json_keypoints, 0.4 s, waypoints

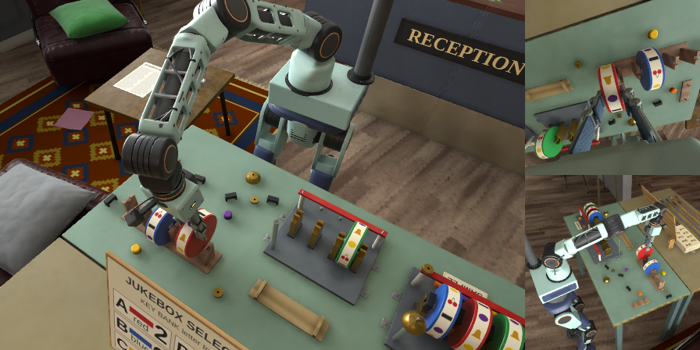R 621 -33 169, -19 2 -98, -8 -100 0, 34. Base. Camera 941 279 855, -59 -27 -76, -46 88 5
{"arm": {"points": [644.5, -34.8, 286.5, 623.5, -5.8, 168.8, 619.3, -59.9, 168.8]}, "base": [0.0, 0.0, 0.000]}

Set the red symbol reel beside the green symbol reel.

{"arm": {"points": [629.0, -15.1, 380.6, 608.2, -3.3, 262.6, 606.6, -23.2, 262.6]}, "base": [0.1, 0.1, 0.000]}
